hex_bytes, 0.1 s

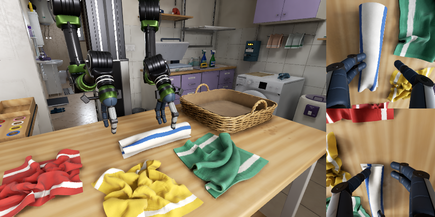R -190 285 555, 0 100 0, -50 0 87, 44, tips 0 -31 145, 12 30 147, -12 30 146. L 18 294 603, 7 99 -13, 50 -14 -85, 63, tips 0 40 145, 12 -41 147, -12 -40 147. Base. Camera 1263, 0 36 93, 100 0 0

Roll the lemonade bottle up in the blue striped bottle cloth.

800800800800800800A6A800800800800800800800800800800800800800800800819800800800800800800800800800800800800
